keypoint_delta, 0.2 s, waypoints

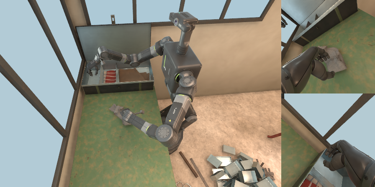R -396 869 934, -7 100 -2, -95 -7 -30, 17, tips 15 31 124, 21 63 125, 4 63 125, -13 63 122, -27 65 110. L -96 1043 614, 1 100 0, 33 0 -94, 50, tips 15 -14 125, 21 -79 126, 4 -79 126, -13 -80 122, -27 -81 110. Base. Camera 1933, 0 77 64, 100 0 0

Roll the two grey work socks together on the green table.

R500500500497499497505500500t500500500i500500500m500501500r500500500l499499500 L500506498499500504504501492t500494500i500502499m500502500r500503500l500502500 B500500501
